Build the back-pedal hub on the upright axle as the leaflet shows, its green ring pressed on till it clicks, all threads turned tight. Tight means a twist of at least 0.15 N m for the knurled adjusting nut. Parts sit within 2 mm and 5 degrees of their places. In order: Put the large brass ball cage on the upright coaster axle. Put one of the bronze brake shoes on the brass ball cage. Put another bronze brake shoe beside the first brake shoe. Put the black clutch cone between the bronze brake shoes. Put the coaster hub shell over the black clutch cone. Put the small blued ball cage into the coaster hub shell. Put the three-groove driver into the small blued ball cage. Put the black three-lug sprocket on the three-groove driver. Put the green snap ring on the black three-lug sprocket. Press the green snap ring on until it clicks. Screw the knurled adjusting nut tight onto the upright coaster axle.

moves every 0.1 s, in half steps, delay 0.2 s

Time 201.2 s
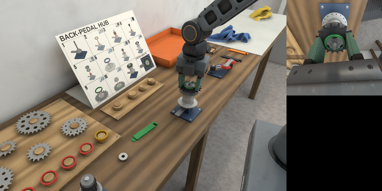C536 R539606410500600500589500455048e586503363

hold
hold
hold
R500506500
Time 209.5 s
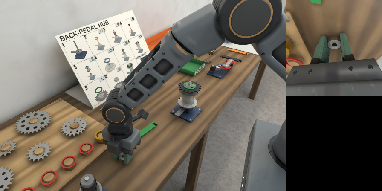C536 R483634356500600500589500455027e545526350

R521440519500490500500
R538432534500482500500
R551432547500476500500
R558438551501470497500
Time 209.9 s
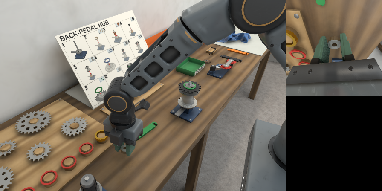C536 R486625359499600500591500459027e549522350

R561444554501466497500
R563448558500464500500
R565452559500464500500
R566454561500462500500
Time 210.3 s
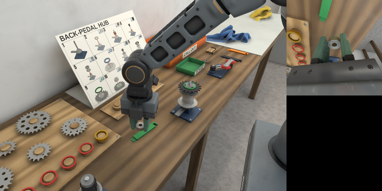C536 R498612369500600500598500480027e562512353

R566458561502462499500
R568460560502462499500
R568462562499462498500
R568464562499462498500
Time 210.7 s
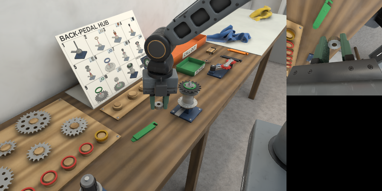C536 R512603382499600500600501507027e575505355

R569470564500464500500
R571474565502466499500
R572482567502470499500
R569492564502474499500
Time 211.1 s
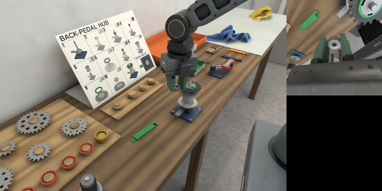C536 R525596394499600500595501531027e586502355

R553508548500480500500
R535522531499488498500
R516520516501494497500
hold
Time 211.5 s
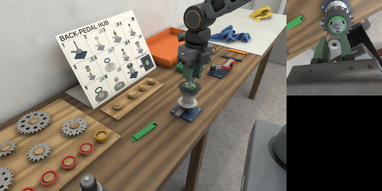C536 R540595407499600500587501549027e591501356

hold
hold
R492506509
R487512517
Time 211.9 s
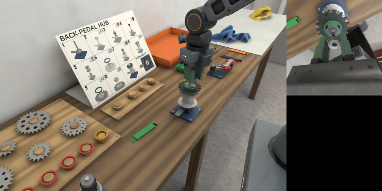C536 R541597408500600500586500551027e591501357

R490518514
R497522505
R500520500
R500516500
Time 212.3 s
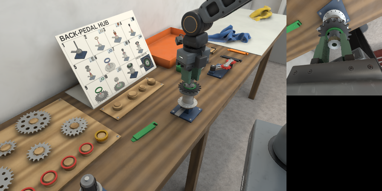C536 R539599410500600500586500551027e588502360

hold
hold
R500504500498550501500
R500504500500600500500
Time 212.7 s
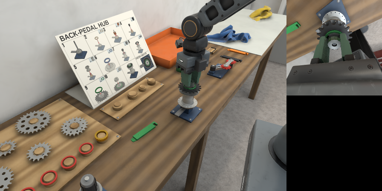C536 R539602410500600500586500551027e587503361

R498504501500622500500
R498504501500624500500
R497504499500626500500
R497504499500626500500
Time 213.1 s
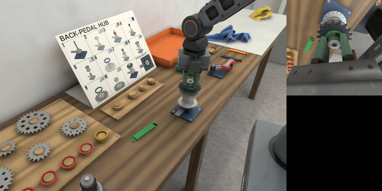C536 R540602410500600500599500486027e587503361

R496504499500624500500
R496504501500624500500
R496504501500624500500
R494504502501626502500
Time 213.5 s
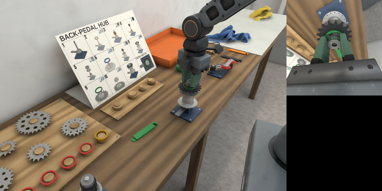C536 R540602410501600500551500414027e587503361

R494504502501626502500
R495504504501626502500
R497504503498626501500
R497504503498624501500
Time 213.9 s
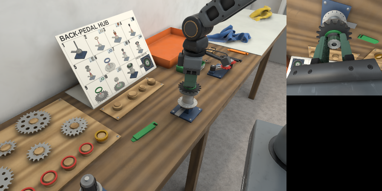C536 R540603410500600501476501403027e587503361

R497504503500624500500
R497502503500626500500
R497502503500626500500
R497502503500626500500
